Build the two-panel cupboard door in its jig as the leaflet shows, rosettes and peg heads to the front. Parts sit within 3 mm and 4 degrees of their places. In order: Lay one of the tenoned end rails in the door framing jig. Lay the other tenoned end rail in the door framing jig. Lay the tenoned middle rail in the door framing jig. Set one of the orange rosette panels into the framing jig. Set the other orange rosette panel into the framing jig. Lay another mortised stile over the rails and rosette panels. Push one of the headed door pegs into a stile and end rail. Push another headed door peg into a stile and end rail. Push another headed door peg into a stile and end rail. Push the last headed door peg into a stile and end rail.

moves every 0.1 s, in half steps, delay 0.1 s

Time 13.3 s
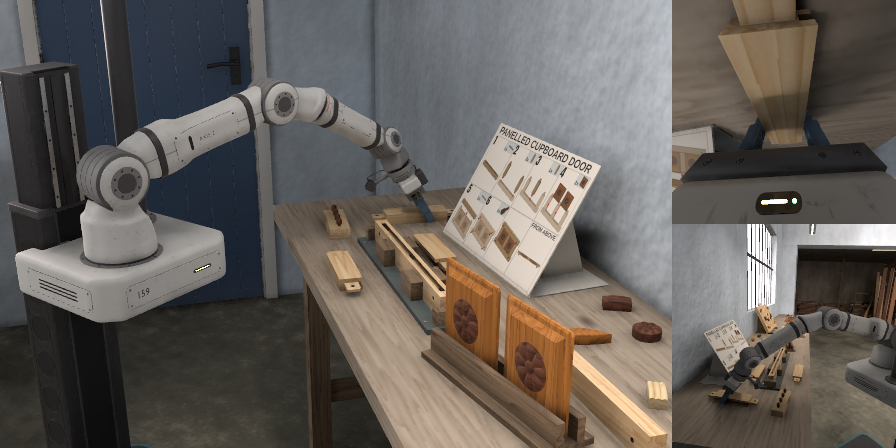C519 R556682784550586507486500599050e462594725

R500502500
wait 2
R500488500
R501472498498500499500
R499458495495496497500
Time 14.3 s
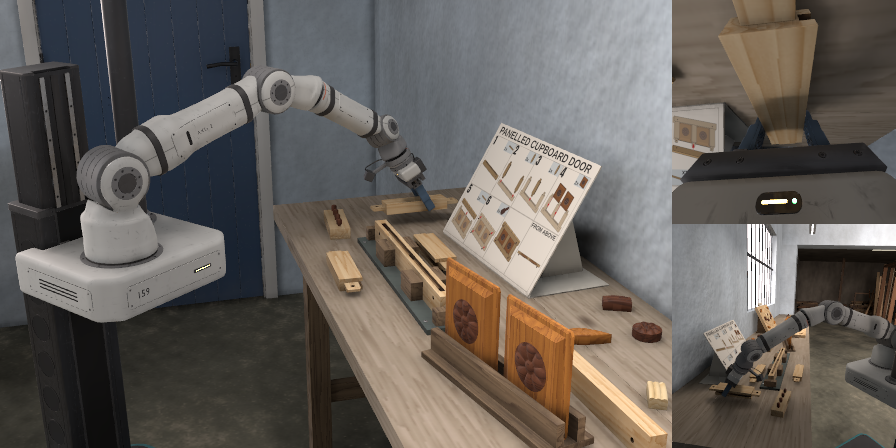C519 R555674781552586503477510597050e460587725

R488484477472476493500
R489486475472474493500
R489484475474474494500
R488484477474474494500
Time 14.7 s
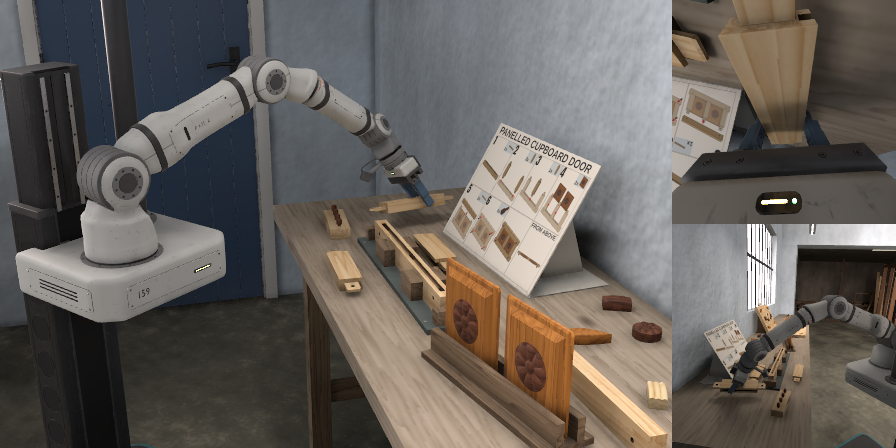C519 R553671777556583497463528589050e457581724

R488484477472474493500
R488486477472474493500
R489484475473474495500
R489486475473476495500
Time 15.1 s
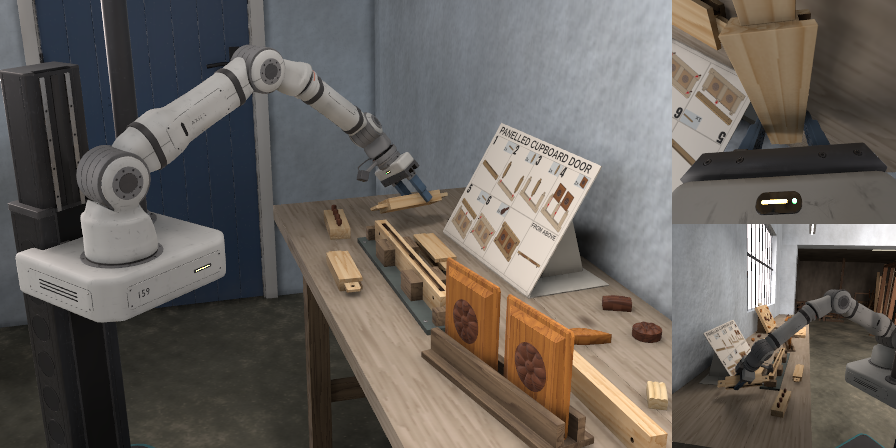C519 R550668772562578492448548571050e455575724

R491484476473476495500
R490486478471474494500
R490484478473474495500
R487486479473474495500
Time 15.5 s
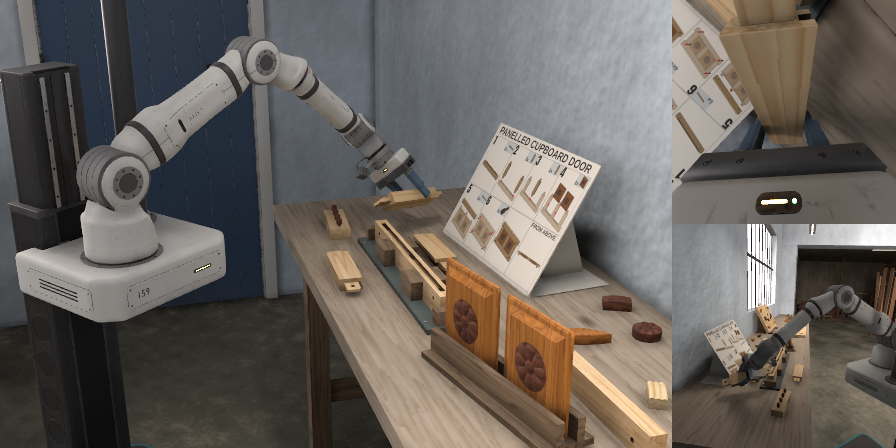C519 R548666767566574488440561552050e453570722

R487486479473474495500
R488484477473474495500
R488484477472474497500
R490484478472474497500
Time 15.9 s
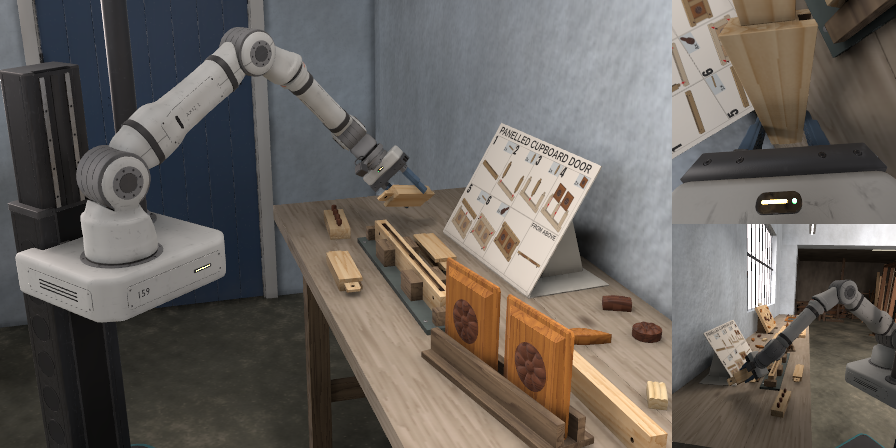C519 R546662762571569487435572524050e450565721

R489486480472474497500
R490486478473474495500
R488486477472474497500
R488484477472474497500
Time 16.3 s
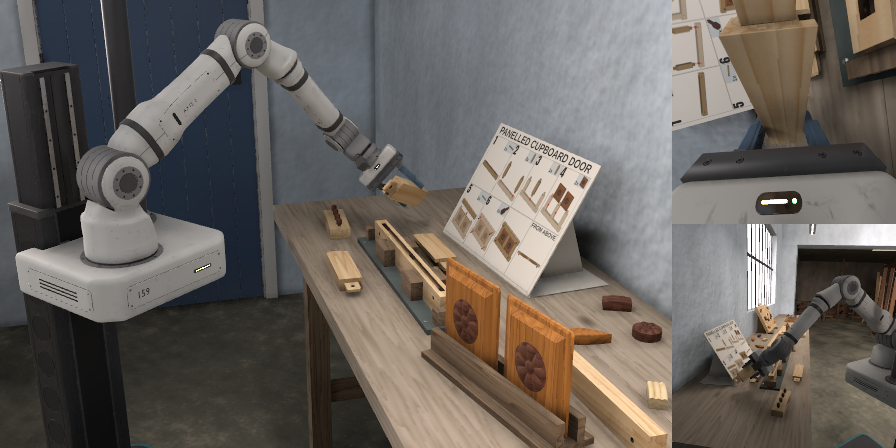C519 R543660758576564487435576496050e448561719

R487484479472474497500
R487486479473474498500
R487486479473474498500
R488484477474474496500
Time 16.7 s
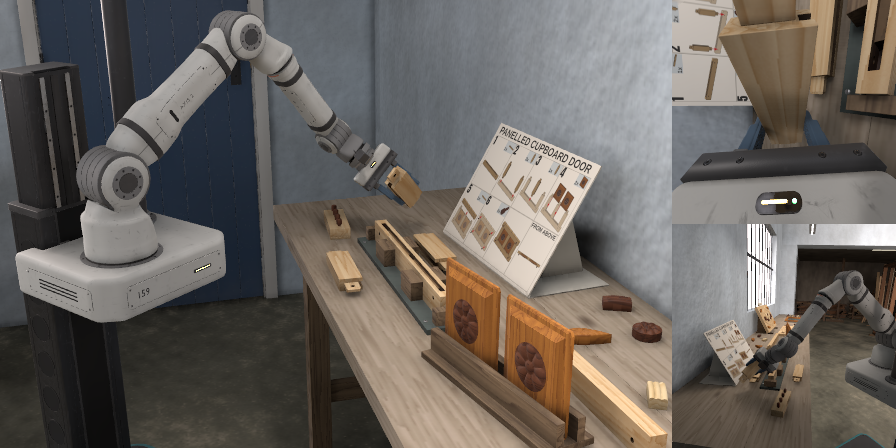C519 R541657753579561490439573469050e446556716

R488484477473474495500
R488484477472474497500
R487484479472474497500
R487484479473474498500
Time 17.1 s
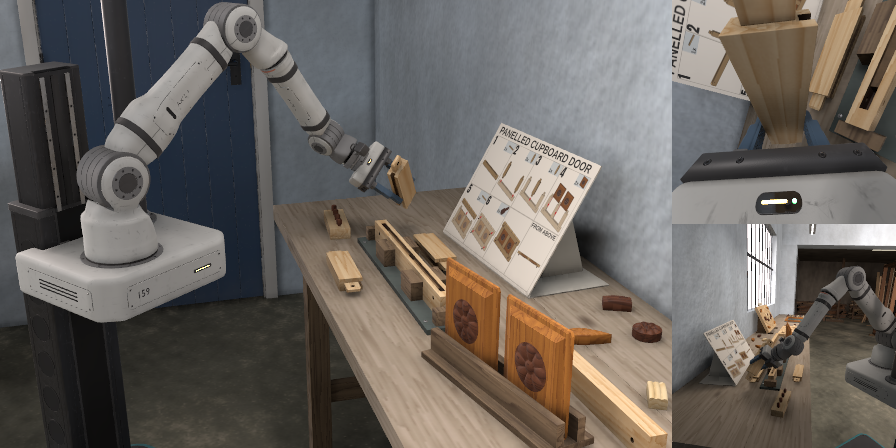C519 R538654749582557493450566444050e444552713

R487484479474472496500
R487486479473472495500
R485486477473474495500
R485486477472474497500
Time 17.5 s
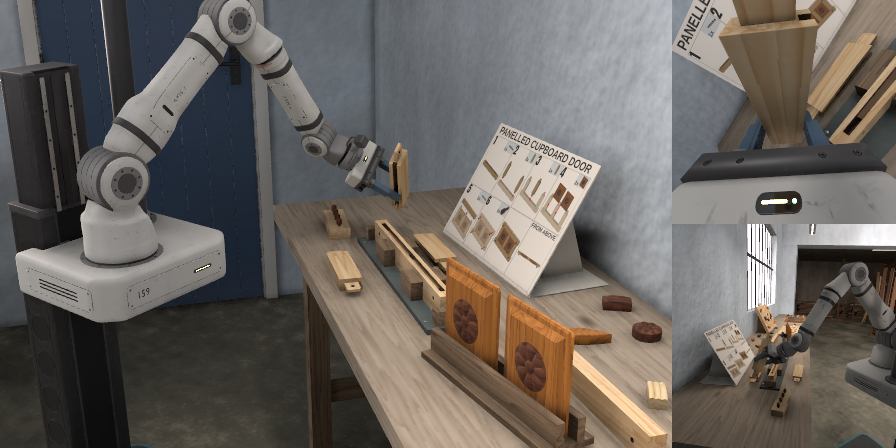C519 R536651745584554499463556426050e442547709

R488484477473474498500
R486484476474474496500
R485484477474472496500
R485484477473472495500
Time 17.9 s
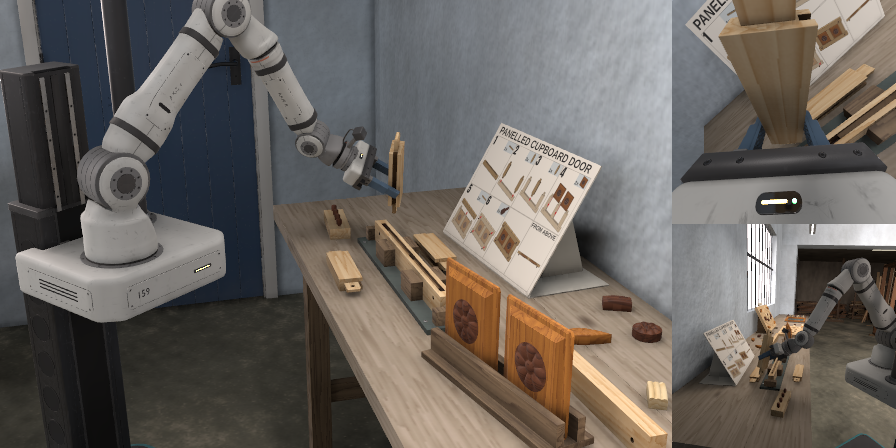C519 R533648739585552505482539410050e440543704

R485484477474474494500
R484486476474474494500
R485484475474474494500
R485484475473472495500
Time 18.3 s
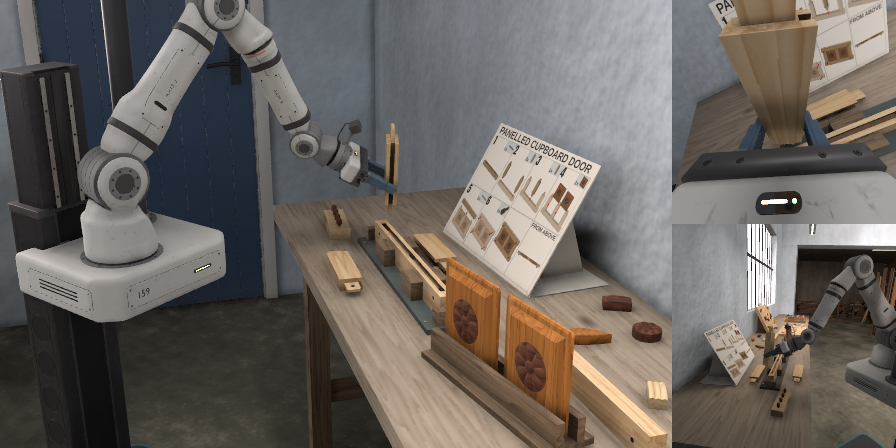C519 R529645735586550512501521402050e438539699

R485486477475474495500
R486496480480478495500
R490506485484482495500
R494518490489490498500
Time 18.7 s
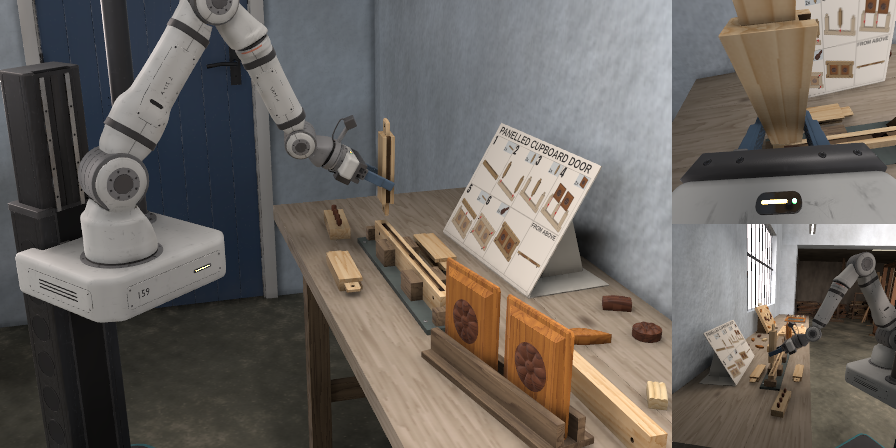C519 R526643730585549518519504402050e436535694

R498524496494496499500
R498518499
hold
hold
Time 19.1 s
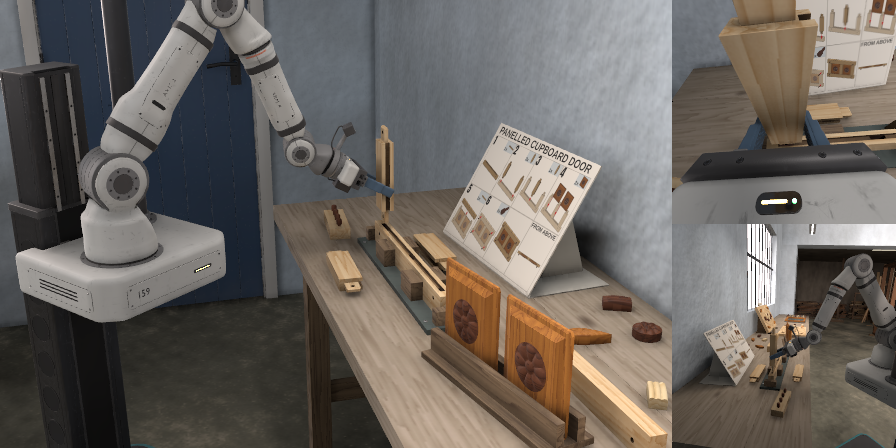C519 R526647729585550519522500403050e438537694

hold
hold
R501504503
R502508504
R501514505
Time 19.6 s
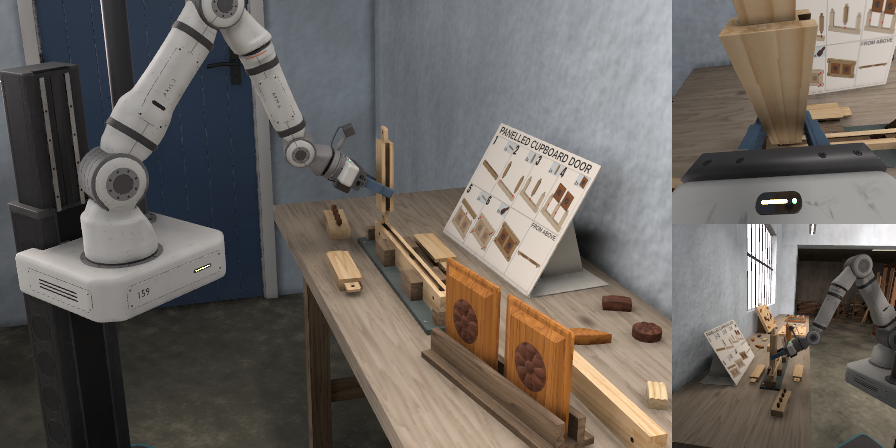C519 R526648729585550519522500402050e438537695

R501514503502498501500
R499516502
R500516500
R500514500
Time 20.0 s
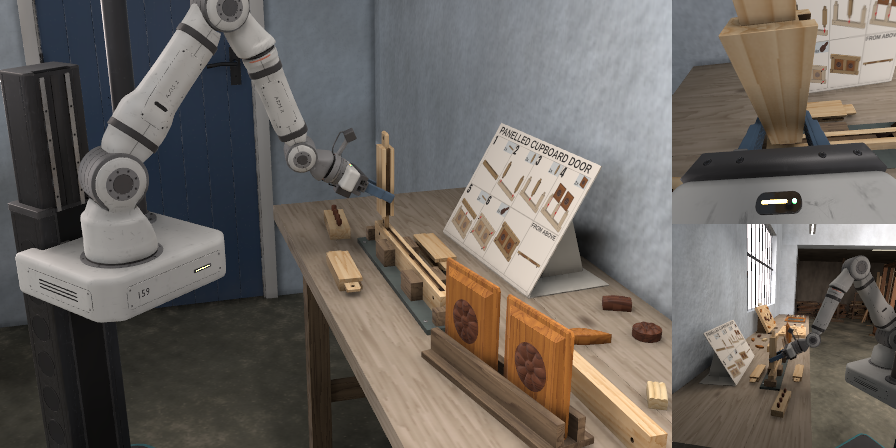C519 R526651730584550520523501403050e440539696

R500510500
hold
hold
hold
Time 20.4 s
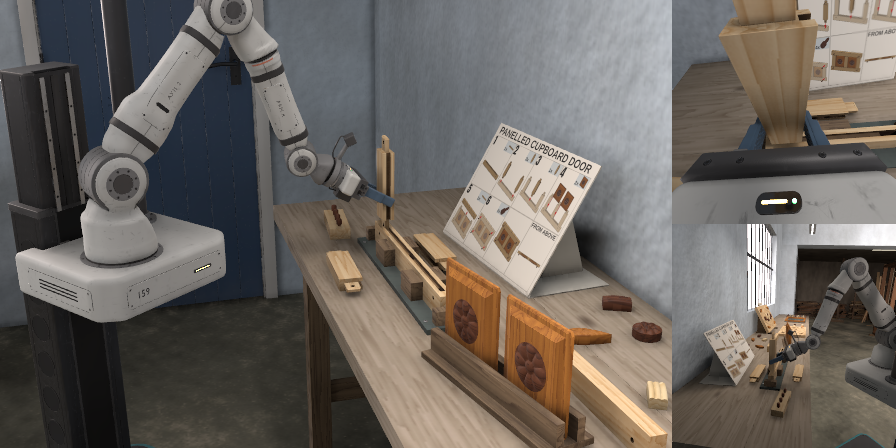C519 R526653730584550520523501403050e442540697

R500506500
R500512500
R500520500
R500522500
R500520500
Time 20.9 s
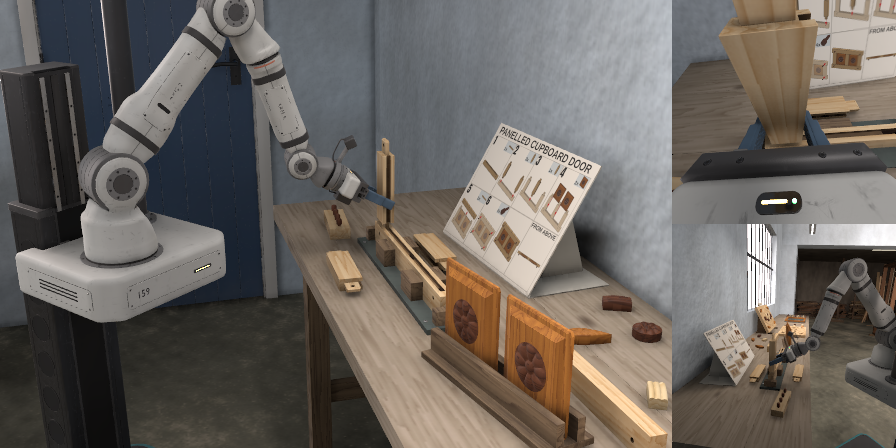C519 R526655730584550520523501403050e443542698

R498516499
hold
hold
hold
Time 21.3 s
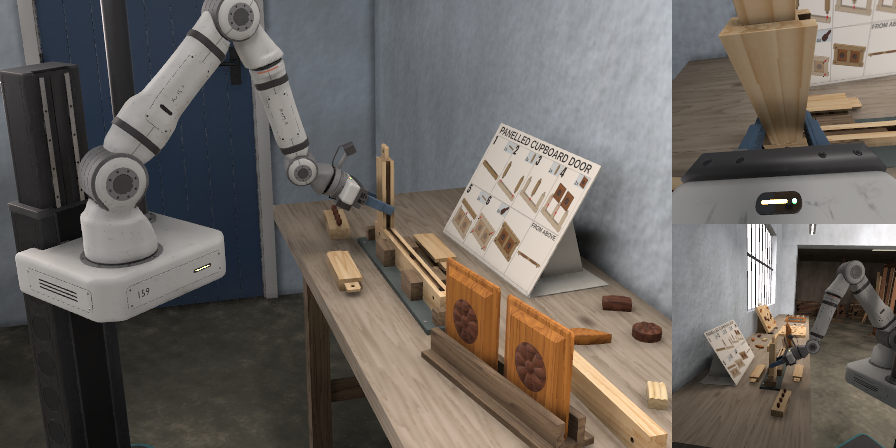C519 R526658730585549520523500403050e445544699

R500506500499500502516
hold
hold
hold
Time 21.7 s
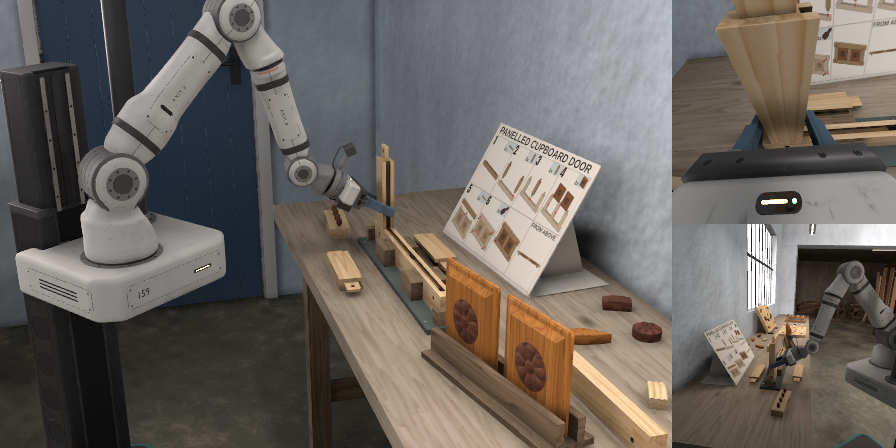C519 R527659730584550520523500403065e446544699

hold
hold
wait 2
R477496496
R458494489502502501500
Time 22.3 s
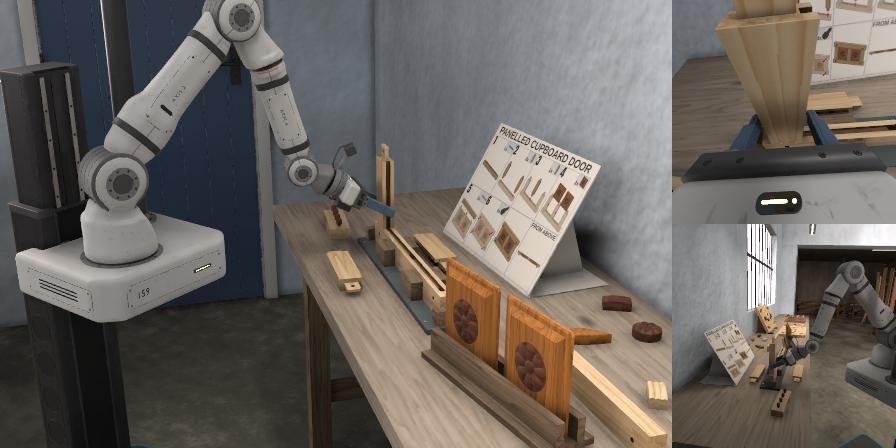C519 R526659730584550520523500403066e446544699

R446494485504504505500
R451498481506508510500
R464504479510512518500
R475510476514516524516
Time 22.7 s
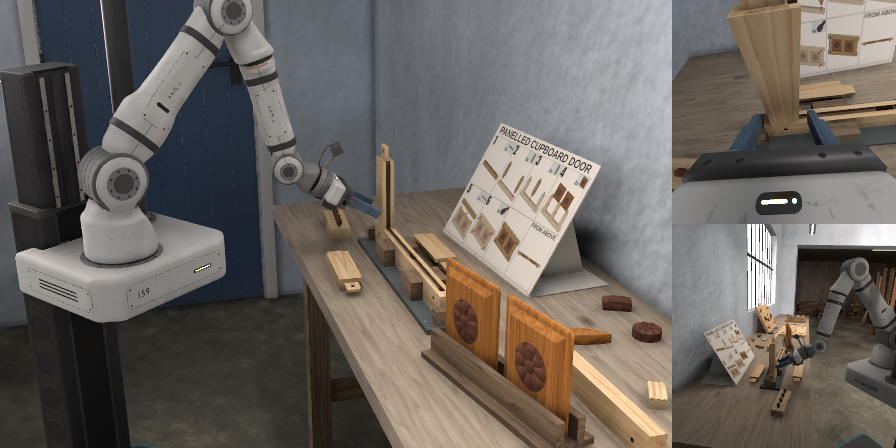C519 R518658728584551519521503402066e441540698

R485512475516520528500
R489514475518522529500
R490512478518522529500
R487512479518522529500
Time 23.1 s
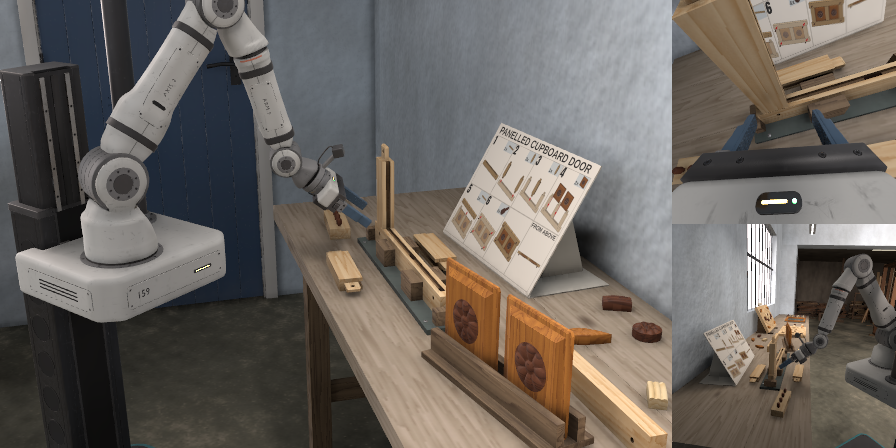C519 R513660723576563515508515401080e438537694

R487510479519522527500
R487510479519522527500
R489512480517522526500
R489512480517524526500
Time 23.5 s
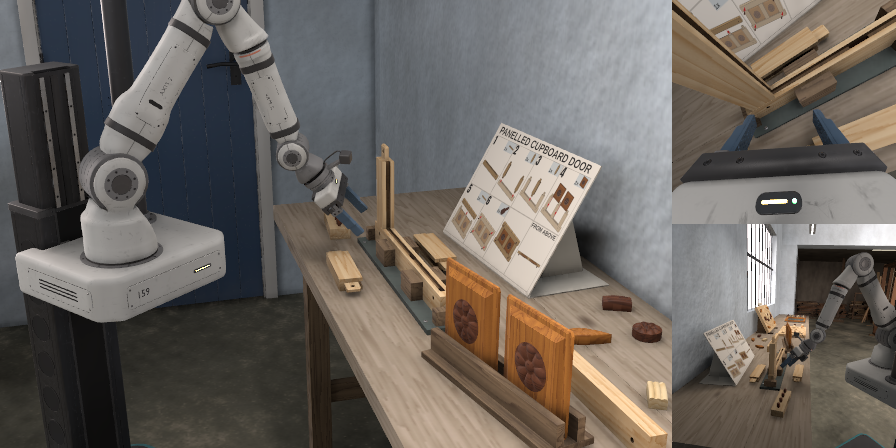C519 R510662718563577514485529405082e437535690

R488510481517524526500
R488508481517524526500
R488508481517522526500
R488510481517524526500
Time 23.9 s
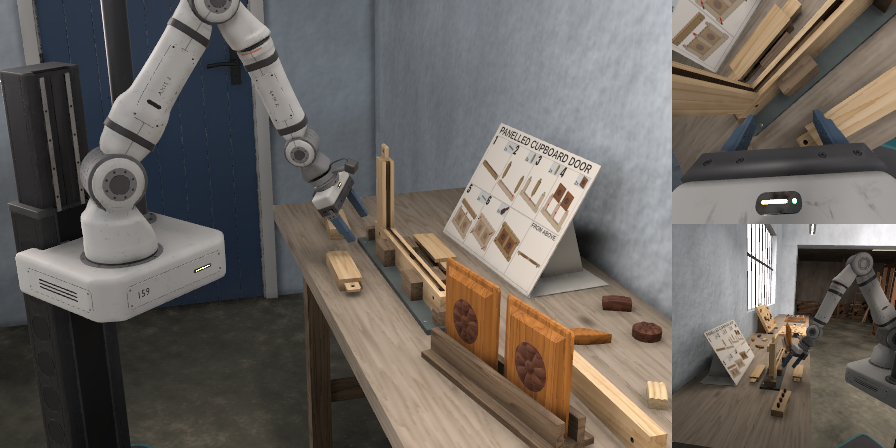C519 R508665714549586514464535414082e437534686

R488510481517524526500
R488510481517524526500
R487510483517524526500
R487508483517524526500
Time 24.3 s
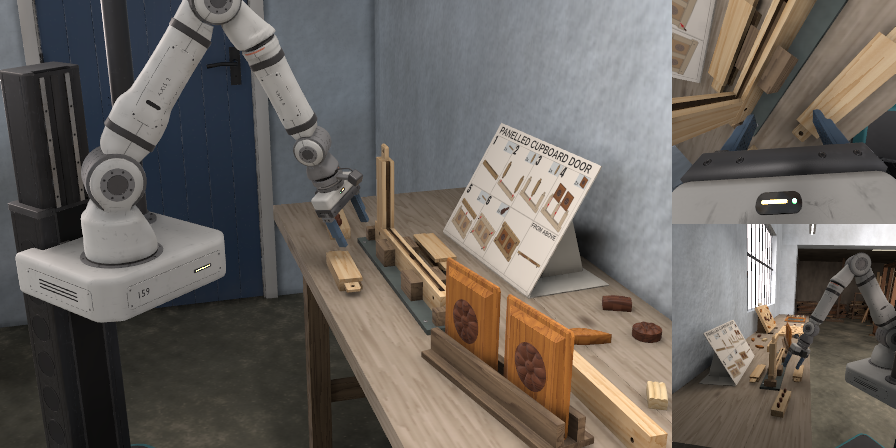C519 R506666710535592518443536426082e439534682

R489506484517524526500
R489506484517524526500
R489508484517524526500
R488508486517522526500
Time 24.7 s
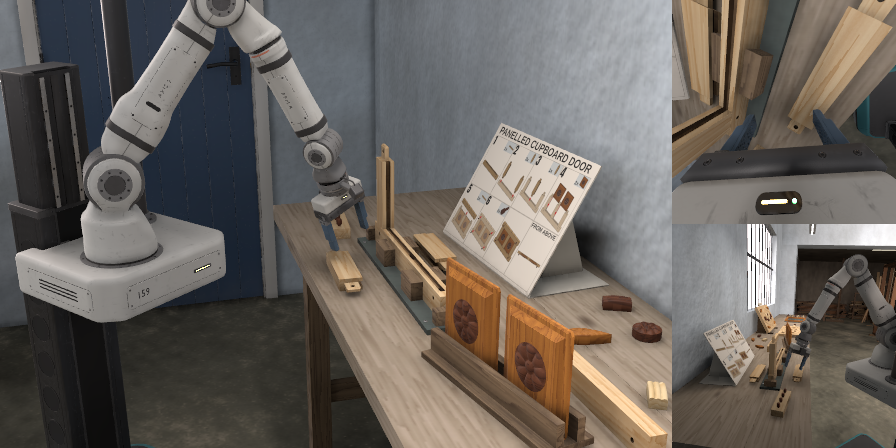C519 R503668707521595524425532442082e442535679

R488506486516522528500
R488504486516524528500
R490504485517524526500
R488506486517522526500
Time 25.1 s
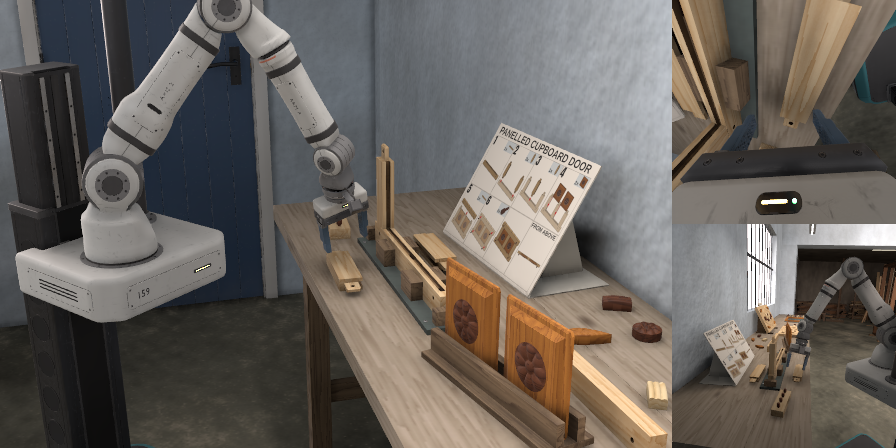C519 R501669704507594533411522459082e446537674

R489506487518522529500
R491504488517522526500
R492504490515518523500
R492500493510514518500
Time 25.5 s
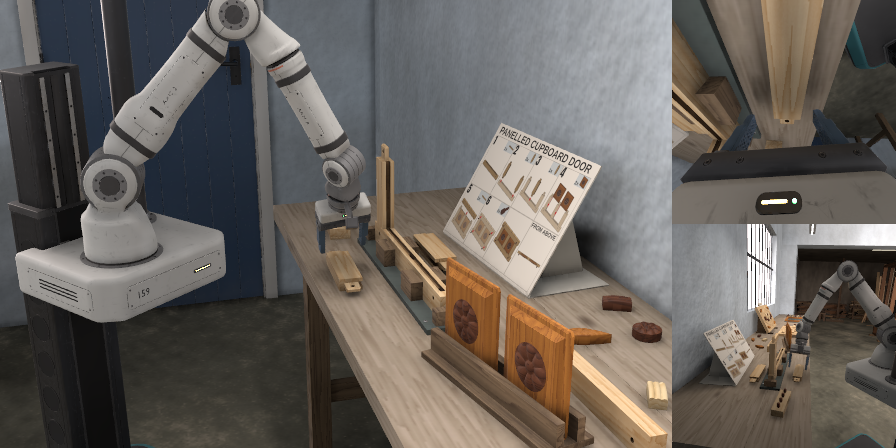C519 R499670701497590543404509474082e451540670

R496500495507508511500
hold
hold
hold
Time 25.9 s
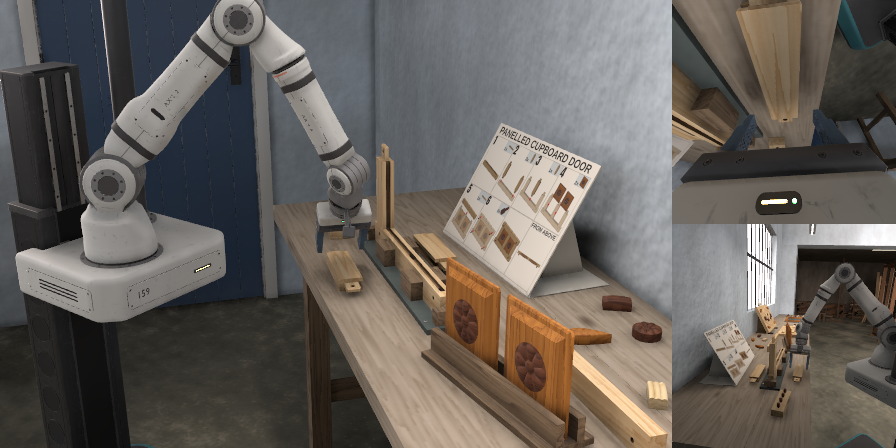C519 R497671700491586550402500482082e453542667

hold
R500510500
R500522500498500499484
R499532502
R499536502
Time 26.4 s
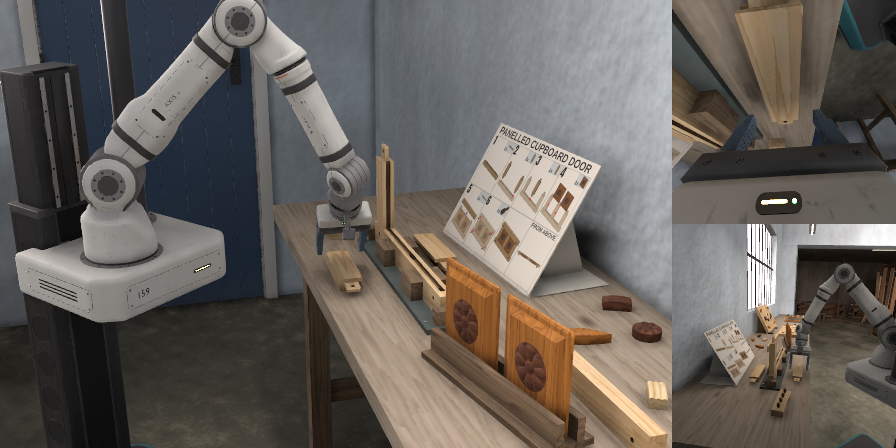C519 R497672700491586550402500482082e454543667

R500536500
R500534500
R500528500
R500522500
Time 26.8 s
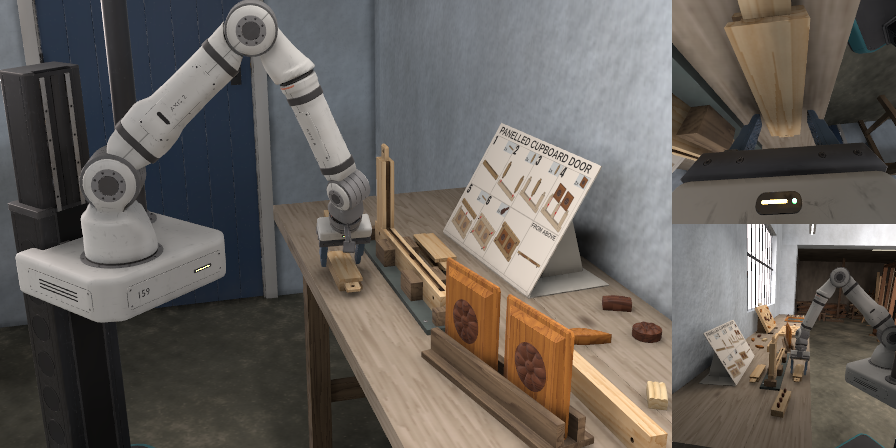C519 R498680700491587549402500482066e459547668

hold
hold
R500502500
R500502500500500500460
R500502500500500500460
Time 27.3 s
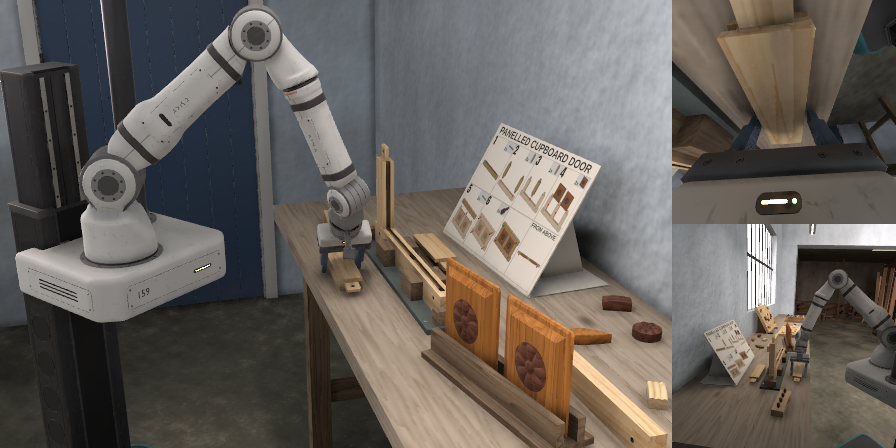C519 R498683700491587549402500482066e460549668

R500502500500500500460
R500502500500500500460
R500502500500500500460
R497502501500500500490
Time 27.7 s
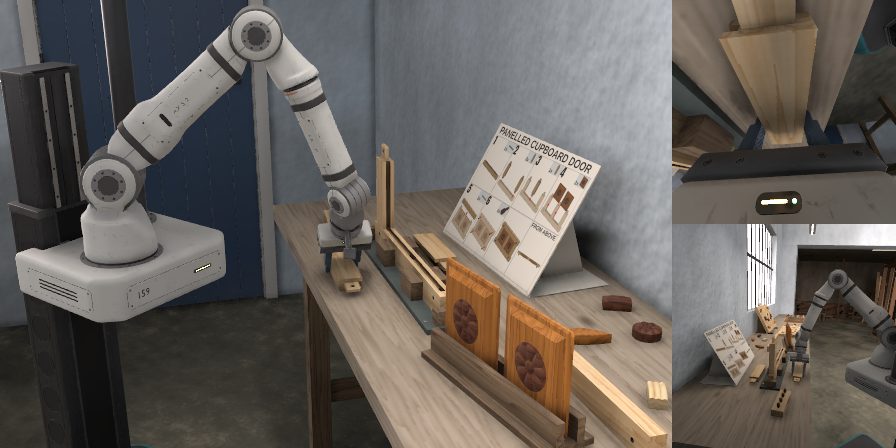C519 R498683700491587549402500482050e461549668

R499502502500500500490
R499502502500500500490
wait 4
R500486500
R500470500498498499500
R504454493494496494500
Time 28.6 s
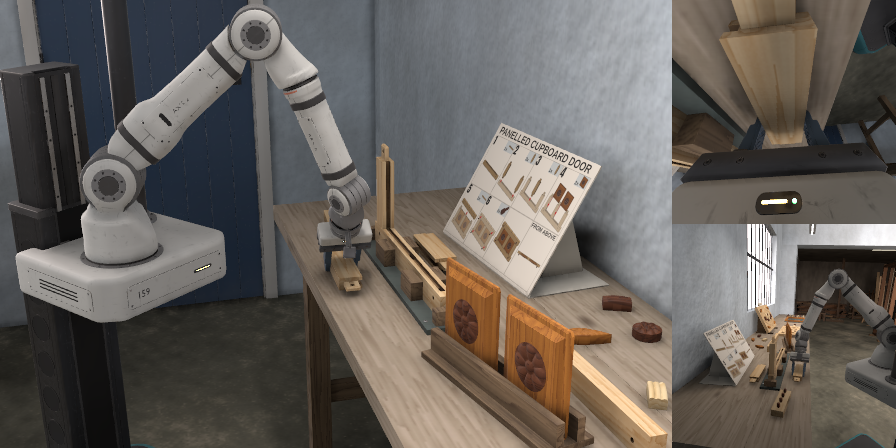C519 R498681700491587549402500482050e460549668

R508450486491492488500
R516456477487486483500
R522464471483482478500
R526468467480480474500
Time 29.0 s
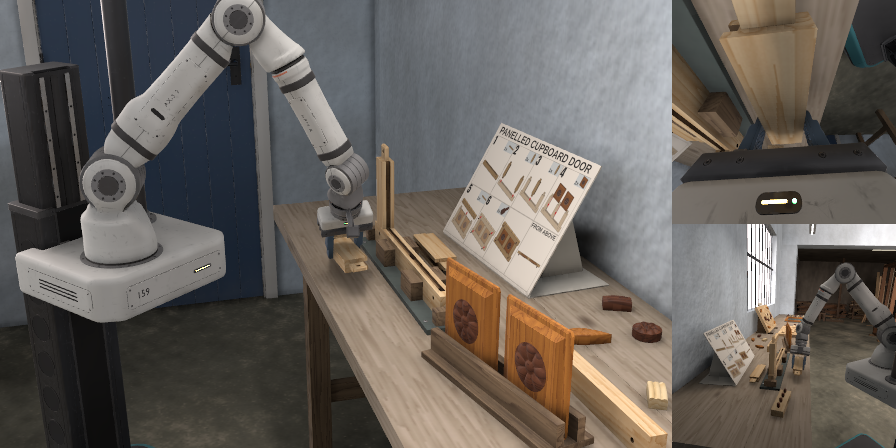C519 R500672696496591542404508475050e453542668

R525470466478480473500
R526470464478480473500
R527472465478480473500
R527474465477480475500
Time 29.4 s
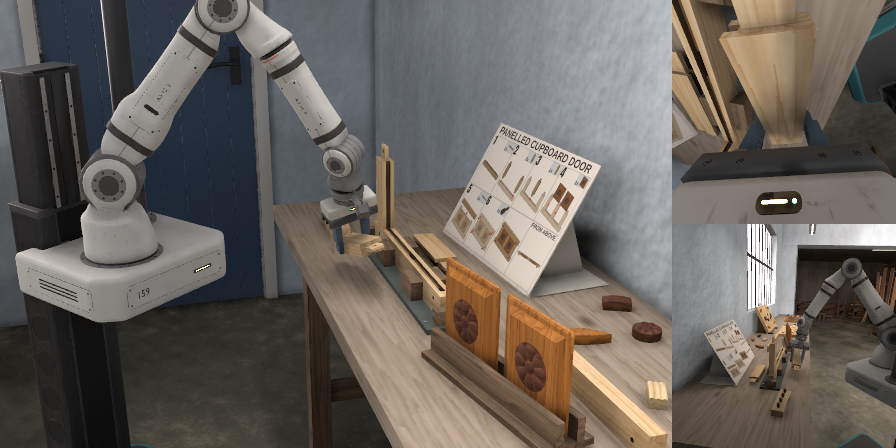C519 R505667690507595530410519461050e446536668

R526472464477480475500
R528472463478478473500
R528472463478478473500
R528472463478480473500
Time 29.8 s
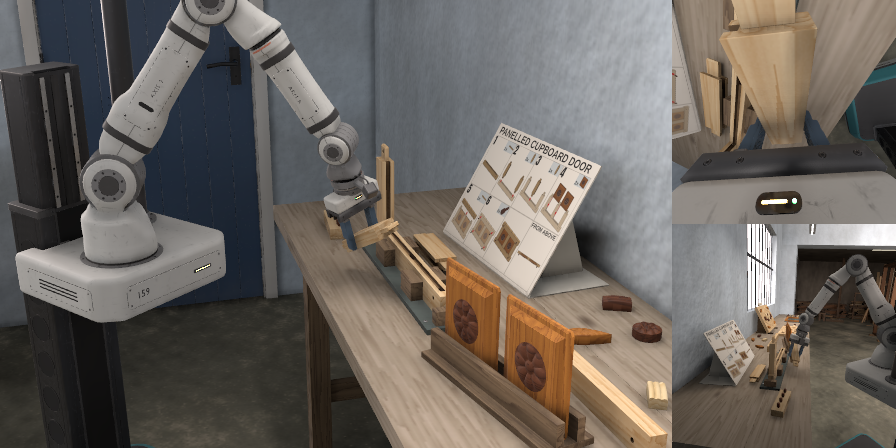C519 R511661682523596517423529443050e440532667

R528472463477480475500
R531474460477478475500
R532474461480478474500
R532474461480478474500
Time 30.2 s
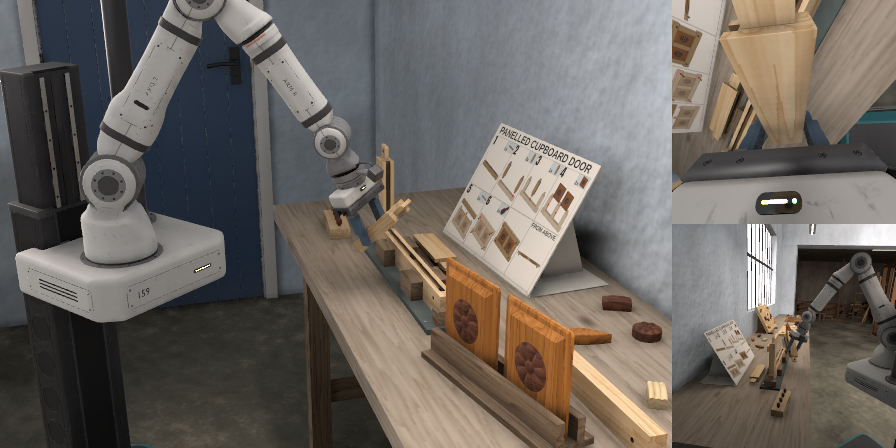C519 R517655674539592507439531427050e436530666

R532472458479478476500
R532474458479478476500
R533474456479478476500
R535476456480478474500
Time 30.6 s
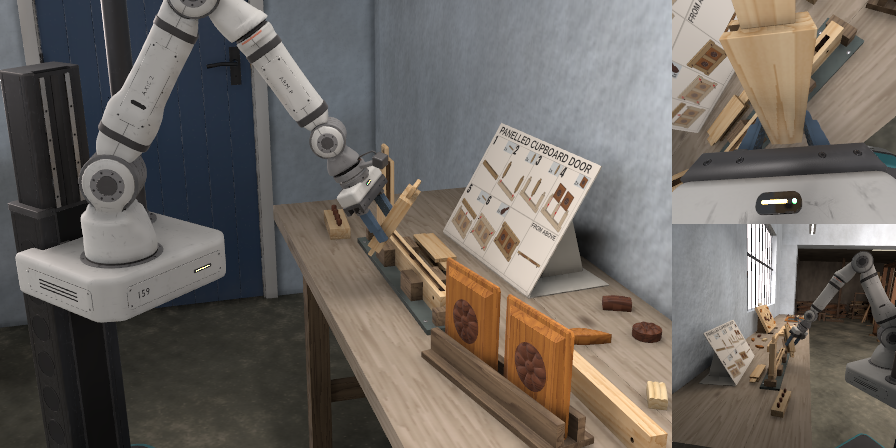C519 R524650666553585501457529415050e434529664

R535476456480476474500
R534478455482474475500
R535478456482474475500
R536478454482474475500
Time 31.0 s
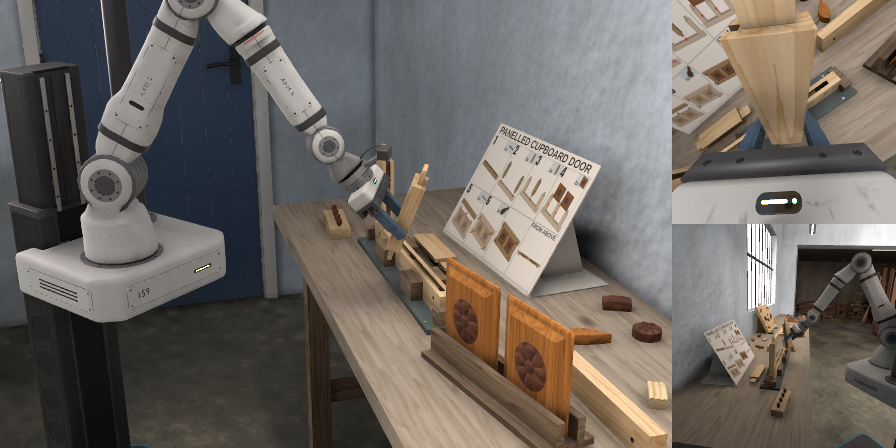C519 R531645657567574501477522405050e434529660

R536480454482474475500
R536482454484474476500
R536484454485474477500
R538486455485472477500
